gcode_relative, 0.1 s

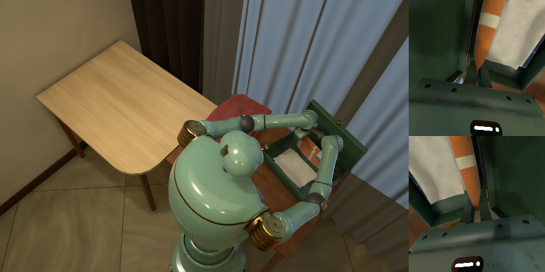R 633 -87 176, 26 0 -97, 97 0 26, 13. L 633 71 179, 26 0 -97, -97 0 -26, 8. Base. Camera -325 -385 1615, 31 44 -84, 83 -56 2

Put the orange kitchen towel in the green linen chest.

T1 G91 G1 X2.3 Y0.5 Z-7.9 A0.0 B-0.2 C0.0 S6.7
T2 G91 G1 X1.8 Y-0.5 Z-7.5 A0.0 B0.0 C0.0 S4.1
